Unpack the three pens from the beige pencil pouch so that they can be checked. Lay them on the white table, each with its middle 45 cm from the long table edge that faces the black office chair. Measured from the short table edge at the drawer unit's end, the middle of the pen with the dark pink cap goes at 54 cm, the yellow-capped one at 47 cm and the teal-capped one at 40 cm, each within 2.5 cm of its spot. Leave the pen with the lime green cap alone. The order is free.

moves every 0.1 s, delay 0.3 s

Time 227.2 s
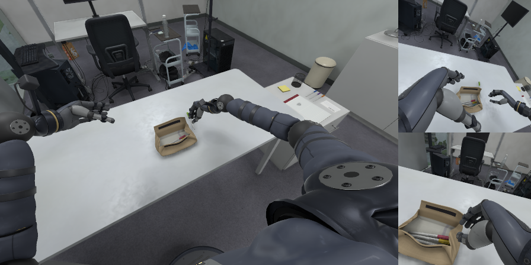C550 R490651401457590487459493591016t515532624i521562625m504563625r488563622l472565609e577594326 L427594352580548535551476417096t515512623i521394624m504394625r487393622l472396602e408611247

R488502496498498497500
R496501498499499499500
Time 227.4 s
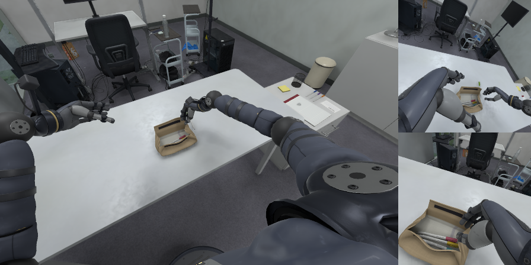C550 R481653400464591478453502588016t515532624i521562625m504563625r488563622l472565609e566595330 L427594352580548535551476417096t515512623i521394624m504394625r487393622l472396602e408611247

R500500500
hold
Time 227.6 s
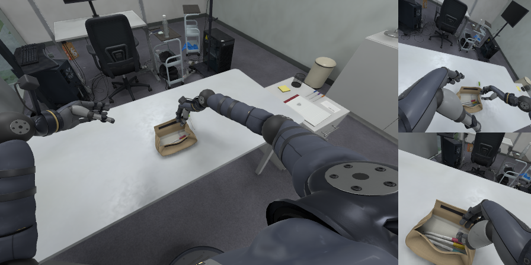C550 R477654398468591475451506587016t515532624i521562625m504563625r488563622l472565609e560594332 L427594352580548535551476417096t515512623i521394624m504394625r487393622l472396602e408611247

hold
R498502499502500500500
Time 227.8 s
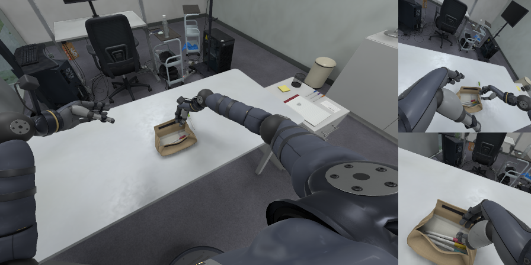C550 R476654398468591474450507586016t515532624i521562625m504563625r488563622l472565609e558594333 L427594352580548535551476417096t515512623i521394624m504394625r487393622l472396602e408611247

R497505497504500499500
R493511494507500497500
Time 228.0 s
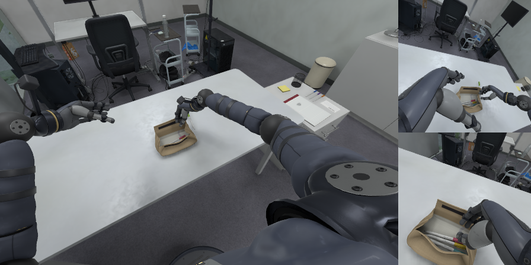C550 R476654398468591474450507586016t515532624i521562625m504563625r488563622l472565609e558594332 L427594352580548535551476417096t515512623i521394624m504394625r487393622l472396602e408611247

R488517492512500496500
R485522489515500495500
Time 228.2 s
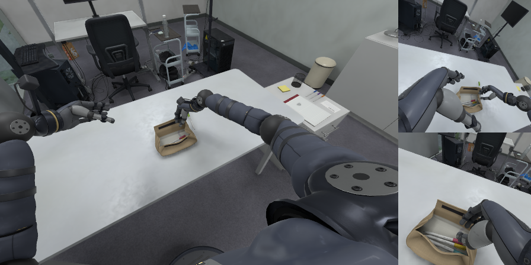C550 R476655398468591475450506586016t515532624i521562625m504563625r488563622l472565609e558594332 L427594352580548535551476417096t515512623i521394624m504394625r487393622l472396602e408611247

R484523488517499495500
R486525489518500495500
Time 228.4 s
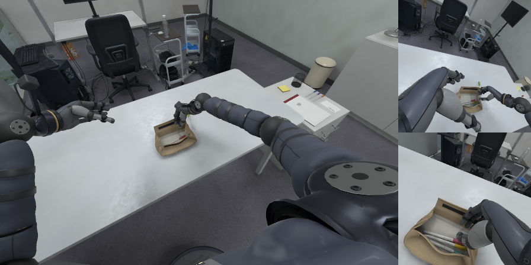C550 R474658397471594482450502587016t515532624i521562625m504563625r488563622l472565609e558595332 L427594352580548535551476417096t515512623i521394624m504394625r487393622l472396602e408611247

R490527491518501495500
R495526493516501496500
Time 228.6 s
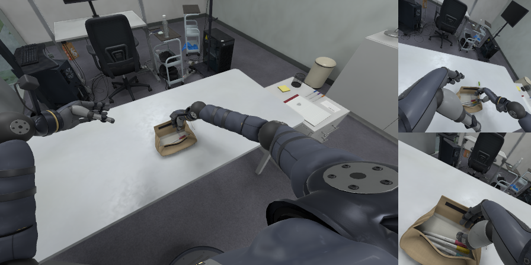C550 R471663395475596493450493586016t515532624i521562625m504563625r488563622l472565609e557598330 L427594352580548535551476417096t515512623i521394624m504394625r487393622l472396602e408611247

R498525496512501497500
R500519498508501498500
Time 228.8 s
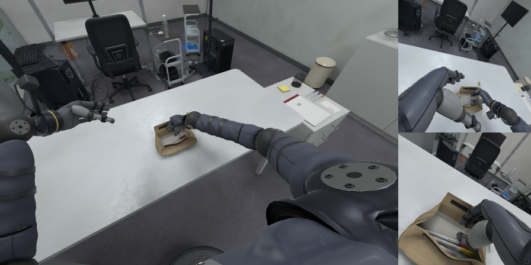C550 R468668393478597506450484585016t515532624i521562625m504563625r488563622l472565609e556603327 L427594352580548535551476417096t515512623i521394624m504394625r487393622l472396602e408611247

R501512499504501498500
R500507501
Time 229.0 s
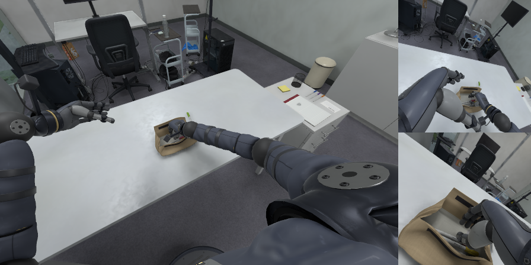C550 R468674392481597516450476583016t515532624i521562625m504563625r488563622l472565609e553608322 L427594352580548535551476417096t515512623i521394624m504394625r487393622l472396602e408611247

R498504503
R497503504499500499500
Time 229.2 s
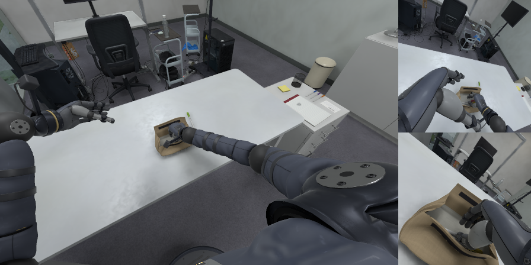C550 R467677392482596520450473582016t515532624i521562625m504563625r488563622l472565609e551612319 L427594352580548535551476417096t515512623i521394624m504394625r487393622l472396602e408611247

R496503506496500497500t500499500
R498504505492500495500
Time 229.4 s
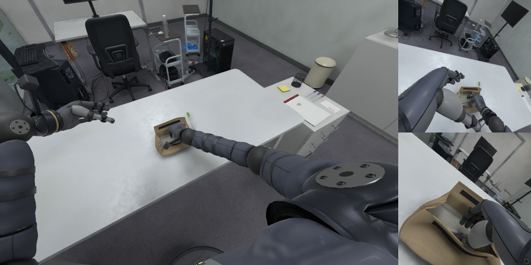C550 R467679393483596521450473582015t515532624i521562625m504563625r488563622l472565609e550613318 L427594352580548535551476417096t515512623i521394624m504394625r487393622l472396602e408611247

R500506502488500493500
R501506501487500492500t500498500
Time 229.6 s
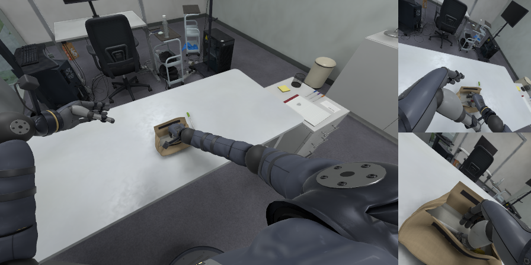C550 R467679394484597520450475583015t515532624i521562625m504563625r488563622l472565609e548612319 L427594352580548535551476417096t515512623i521394624m504394625r487393622l472396602e408611247

R499504501486500492500
R499503500489500493500t500498501
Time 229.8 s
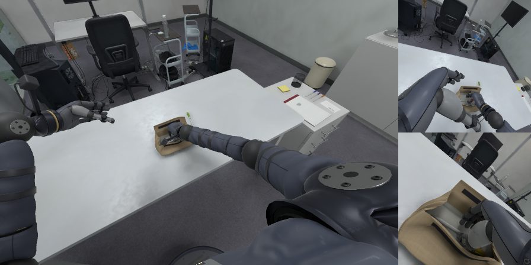C550 R466680394488598513449483584015t515532624i521562625m504563625r488563622l472565609e545609321 L427594352580548535551476417096t515512623i521394624m504394625r487393622l472396602e408611247

hold
hold
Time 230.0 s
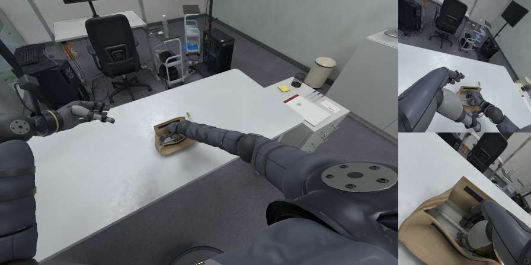C550 R467681394492600506448491585015t515532624i521562625m504563625r488563622l472565609e542606324 L427594352580548535551476417096t515512623i521394624m504394625r487393622l472396602e408611247

Rt500501500
hold
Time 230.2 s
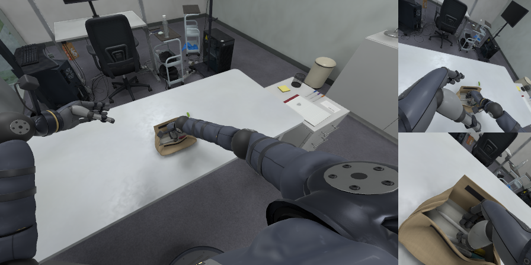C550 R467682394498600496448502585016t515531624i521562625m504562625r488563622l472565609e537603326 L427594352580548535551476417096t515512623i521394624m504394625r487393622l472396602e408611247

Rt500502499r500499500l500498500
Rt500506499i500496500m500496500r500494500l500494500
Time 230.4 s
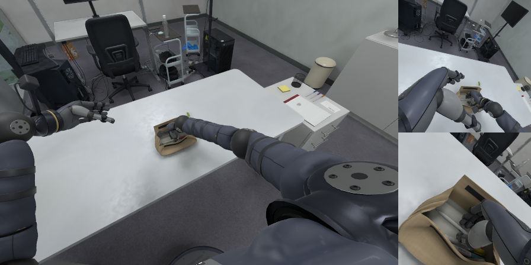C550 R467682394499600496448503585016t515531625i521562625m504562625r488563622l472565609e537602327 L427594352580548535551476417096t515512623i521394624m504394625r487393622l472396602e408611247

R500503501t500505500
Ri500496500m500496500r500494500l500494500
Rt500498500i500499500m500496500r500494500l500494500
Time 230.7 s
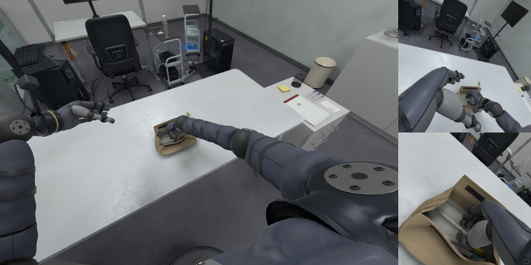C550 R466682394498600496448502585016t515532624i521562625m504562625r488563622l472565609e536602327 L427594352580548535551476417096t515512623i521394624m504394625r487393622l472396602e408611247

R501503500i500501500m500496500r500494500l500494500
Rm500495500r500494500l501494500
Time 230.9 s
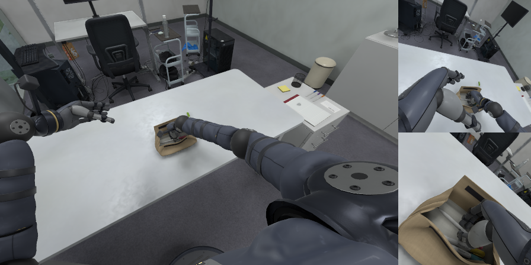C550 R466682394498600496448502585009t515535624i521559625m504559625r487558622l472560610e536602327 L427594352580548535551476417096t515512623i521394624m504394625r487393622l472396602e408611247

R500502500m500496500r500494499l501494500
R500502500m500496500
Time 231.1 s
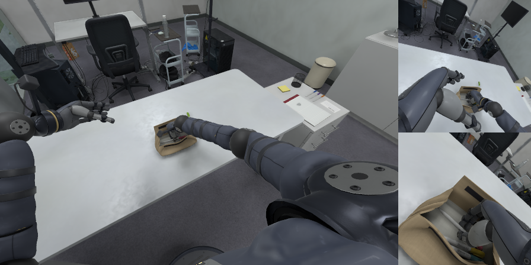C550 R466682394498600496448502585008t515535625i521558625m504558625r487555622l472557610e536602327 L427594352580548535551476417096t515512623i521394624m504394625r487393622l472396602e408611247

Rm500496500
R501502501m500498500r500499500
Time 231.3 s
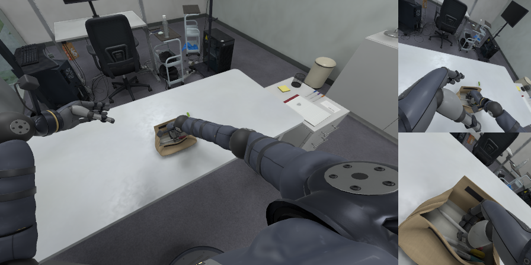C550 R466682394498600496448502585008t515533624i521558625m504555625r487551622l472553610e536602327 L427594352580548535551476417096t515512623i521394624m504394625r487393622l472396602e408611247

R501501500t500506499i500499500m500500499r500503500l500504499
R500499500501500499500t500508498i500498499
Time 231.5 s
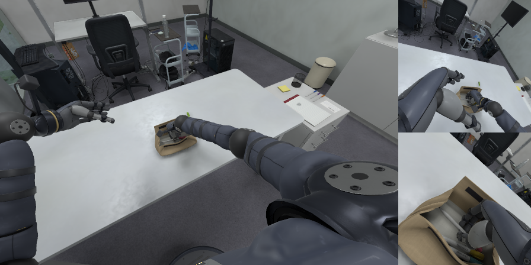C550 R466682395499600496448502585008t515532624i521558625m504553625r487548621l473550610e535602327 L427594352580548535551476417096t515512623i521394624m504394625r487393622l472396602e408611247

R500495497503499496500
R499490494505498493500m500498500
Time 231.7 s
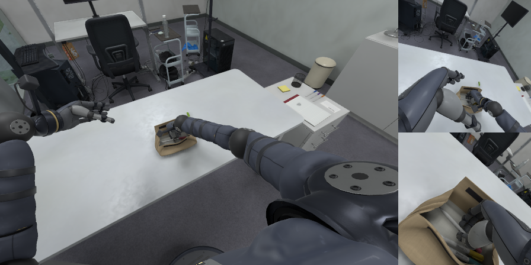C550 R466682395499600496448502585008t515532624i521558625m504551625r487547621l473549610e535602327 L427594352580548535551476417096t515512623i521394624m504394625r487393622l472396602e408611247

R498487490507497491500i500498500
R497485488509498489500
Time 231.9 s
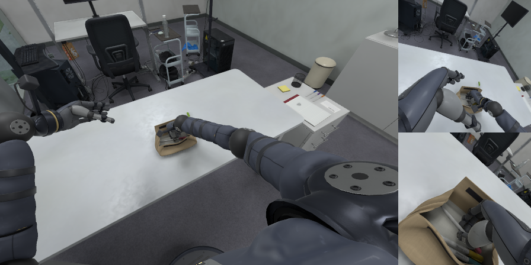C550 R466682395499600497448503585006t515534624i521558625m504553625r487549621l473552609e535602327 L427594352580548535551476417096t515512623i521394624m504394625r487393622l472396602e408611247

R501483491509500490500e507497503
R506479496509503495500
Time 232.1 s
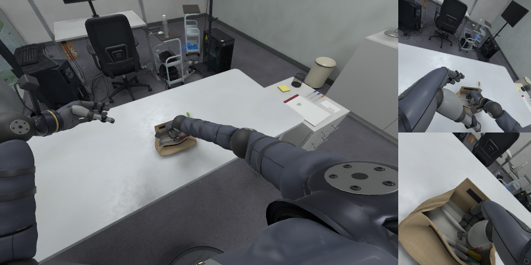C550 R466680393504600500447502585006t515535624i521558625m504554625r487550621l473553609e537602327 L427594352580548535551476417096t515512623i521394624m504394625r487393622l472396602e408611247

R514475502507506502500
R521472505504507509500
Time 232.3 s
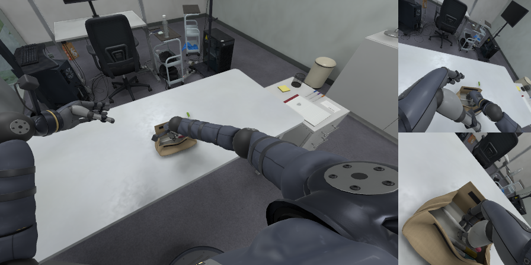C550 R466677391512599507445501584006t515535624i521558625m504554626r487550621l473553609e538602327 L427594352580548535551476417096t515512623i521394624m504394625r487393622l472396602e408611247

R522474506502506511500
R517482504501504509500
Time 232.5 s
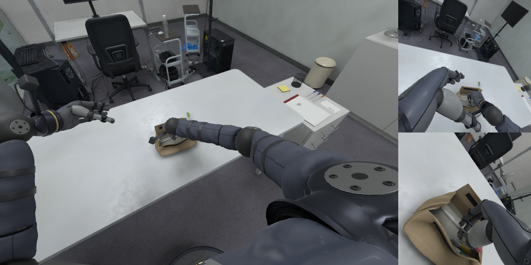C550 R467673390517598512446499584006t515535624i521558625m504553626r487550621l473553609e541602328 L427594352580548535551476417096t515512623i521394624m504394625r487393622l472396602e408611247

R508490502501502506500
R502497501
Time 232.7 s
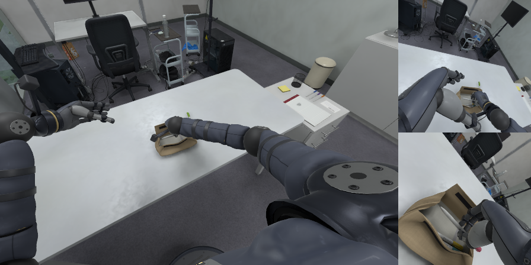C550 R471666392512598516452491587006t515535624i521558625m504553626r487550621l473553609e549602328 L427595352580548535551476417096t515512623i521394624m504394625r487393622l472396602e408611247

hold
hold
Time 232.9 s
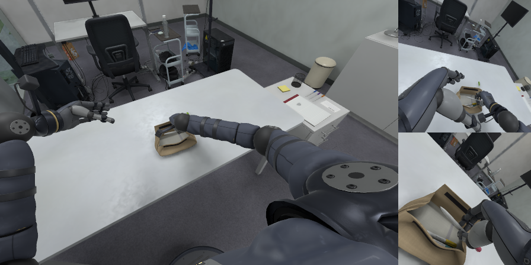C550 R474662392506598517455488588006t515535624i521558625m504553626r487550621l473553609e555601328 L427594352580548535551476417096t515512623i521394624m504394625r487393622l472396602e408611247

R501500500
R504499502501501502500
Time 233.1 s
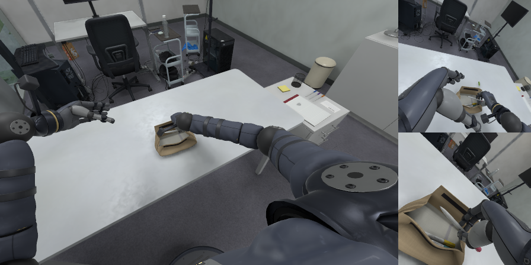C550 R475661393503598517456486589006t515535624i521558625m504553626r487550621l473553609e556601328 L427594352580548535551476417096t515512623i521394624m504394625r487393622l472396602e408611247

R509500505503503504500
R516501509505506508500
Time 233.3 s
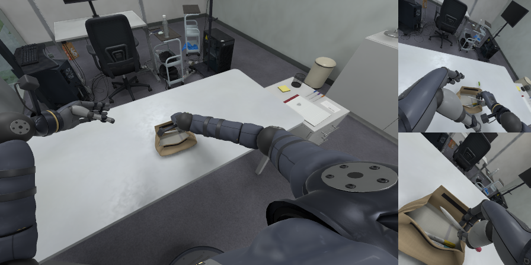C550 R476661393503598517456486589006t515535624i521558625m504553626r487550621l473553609e557601328 L427595352580548535551476417096t515512623i521394624m504394625r487393622l472396602e408611247

R522500512507508511500
R527500513508509513500e524507488
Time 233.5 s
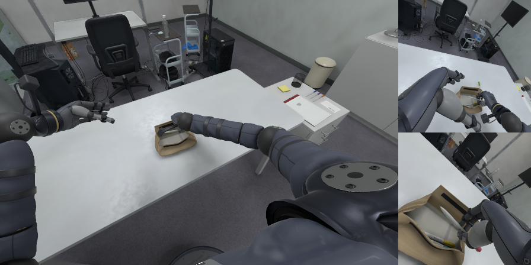C550 R476661393502598518457485589006t515535624i521558625m504553626r487550621l473553609e557601327 L427595352580548535551476417096t515512623i521394624m504394625r487393622l472396602e408611247

R527501514509509514500e523509486
R527501514510509514500e519512483
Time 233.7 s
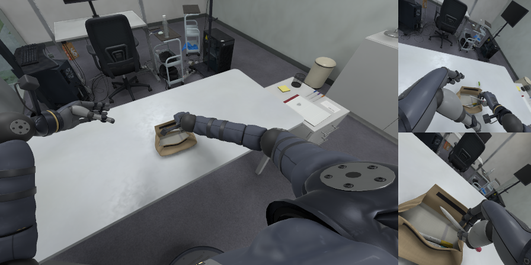C550 R479661395498598521462480590006t515535624i521558625m504553626r487550621l473553609e560603326 L427595352580548535551476417096t515512623i521394624m504394625r487393622l472396602e408611247

R527502514509510514500e514513481
R526502515508510512500
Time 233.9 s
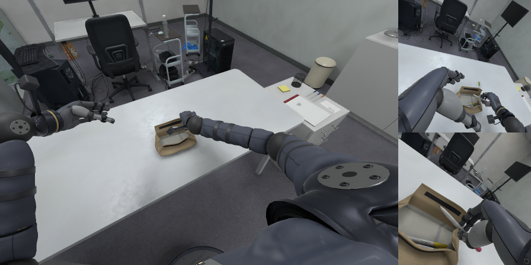C550 R483661397492596526468473591006t515535624i521558625m504553626r487550621l473553609e565604323 L427595352580548535551476417096t515512623i521394624m504394625r487393622l472396602e408611247

R525504515506511509500
R525507515501513504500
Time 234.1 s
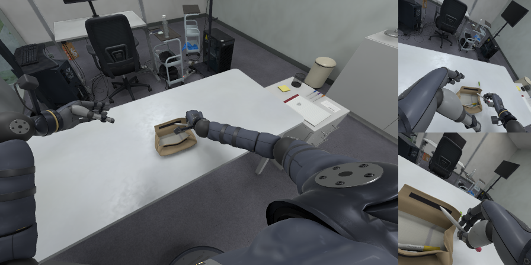C550 R490661402482592535480462590006t515535624i521558625m504553626r487550621l473553609e570606320 L427594352580548535551476417096t515512623i521394624m504394625r487393622l472396602e408611247

R524510516496515500500
R522512516493516496500
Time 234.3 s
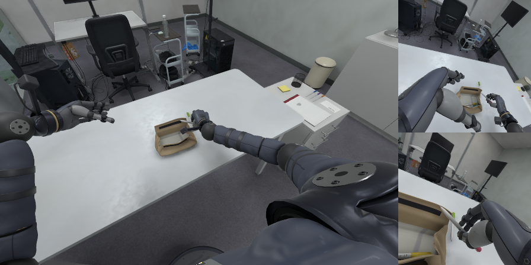C550 R496661405477588542490455589006t515535624i521558625m504553626r487550621l473553609e572609316 L427594352580548535551476417096t515512623i521394624m504394625r487393622l472396602e408611247

R522513516492516494500
R522514516491516494500
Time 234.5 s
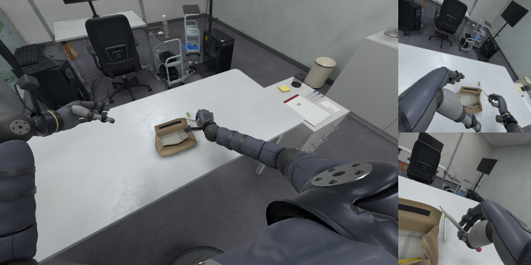C550 R501663409477586545500454589006t515535624i521558625m504553626r487550621l473553609e571611314 L427594352580548535551476417096t515512623i521394624m504394625r487393622l472396602e408611247

R522515516491515495500
R518518514490513496500
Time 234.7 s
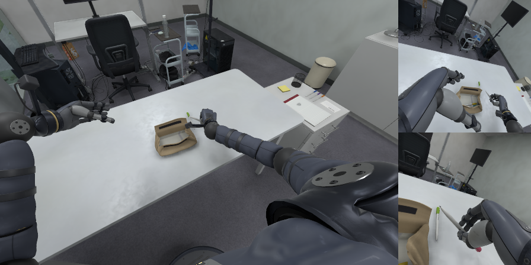C550 R506665412484589543510458590006t515535624i521558625m504553626r487550621l473553609e568611315 L427594352580548535551476417096t515512623i521394624m504394625r487393622l472396602e408611247

R515521512490511497500
R510521508492508498500
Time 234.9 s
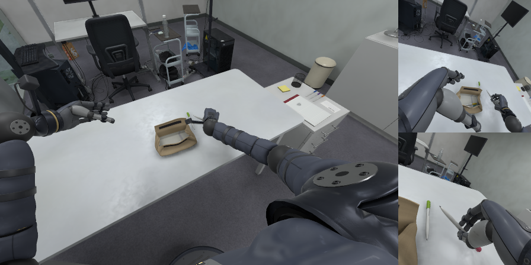C550 R512669415493592538519464591006t515535624i521558625m504553626r487550621l473553609e564611318 L427594352580548535551476417096t515512623i521394624m504394625r487393622l472396602e408611247

R506518504494504499500
R502512501
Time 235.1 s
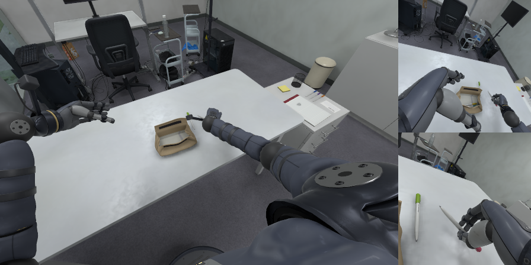C550 R516673418499595532528470591006t515535624i521558625m504553626r487550621l473553609e558610320 L427594352580548535551476417096t515512623i521394624m504394625r487393622l472396602e408611247

R501506500
R500502500
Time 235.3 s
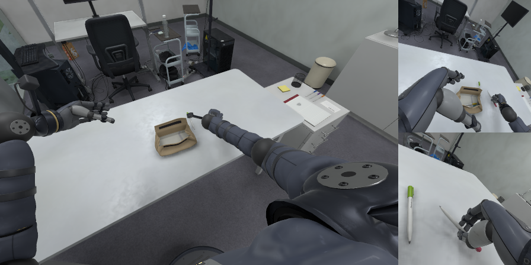C550 R518676420502596526532474591006t515535624i521558625m504553626r487550621l473553609e551608322 L427594352580548535551476417096t515512623i521394624m504394625r487393622l472396602e408611247

hold
hold
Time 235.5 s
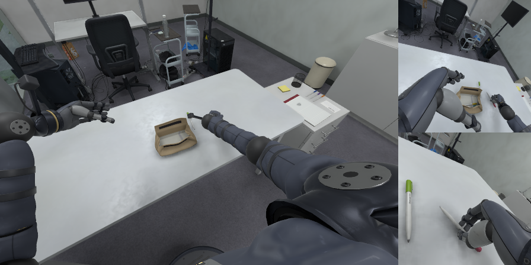C550 R519681420503597523534478591006t515535624i521558625m504553626r487550621l473553609e548608323 L427595352580548535551476417096t515512623i521394624m504394625r487393622l472396602e408611247

hold
R500499500t500502500i500499500m500499500
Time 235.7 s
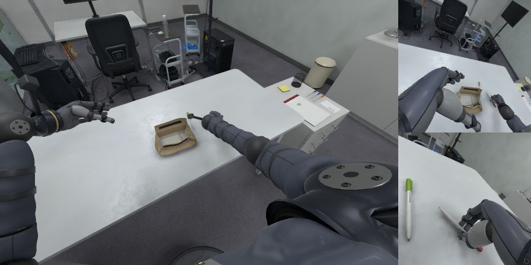C550 R519681421503597523534478591006t515535624i521558625m504553626r487550621l473553609e548608323 L427594352580548535551476417096t515512623i521394624m504394625r487393622l472396602e408611247

Rt501500500i500501500m500499500
R500499500t500498500i500502500m500502500r500502500l500502500
R500498500t500497500i500503500m500503500r500503500l500503500
R500495500t500496500i500504500m500504500r500505500l500504500
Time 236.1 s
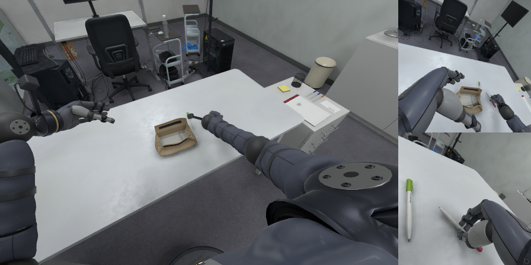C550 R519681421503597523534478591006t515535624i521559626m504554626r487550621l473553609e548608323 L427594352580548535551476417096t515512623i521394624m504394625r487393622l472396602e408611247

R500491499t500498500i500502500m500508500r500509500l499509500
R497486498499498501500m500506499r500509500l500508500e515498501
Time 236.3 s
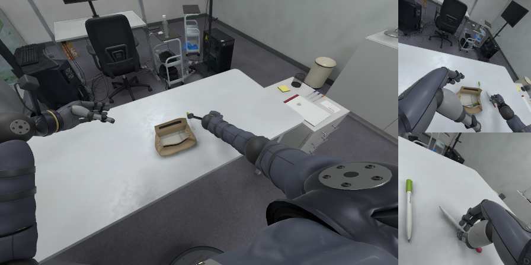C550 R519681421503597523534478591008t515534624i521560625m504555626r487551621l473554609e548608323 L427594352580548535551476417096t515512623i521394624m504394625r487393622l472396602e408611247

R492481496498495502500l500506500
R486480493496491504500
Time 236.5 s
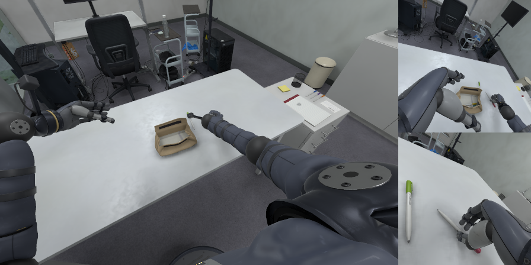C550 R519680421503597523534478591012t515532624i521561625m504557626r487553621l473556609e549608323 L427594352580548535551476417096t515512623i521394624m504394625r487393622l472396602e408611247

R481482490495487505500
R479483489494485506500r500501500
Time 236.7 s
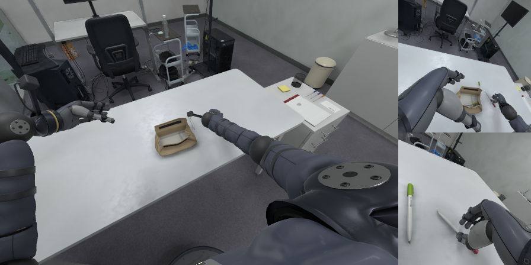C550 R518676420502598522532479592016t515531624i521562625m504562625r487561621l472563609e551607323 L427594352580548535551476417096t515512623i521394624m504394625r487393622l472396602e408611247

R477483488494484506500
R477483489494484507500
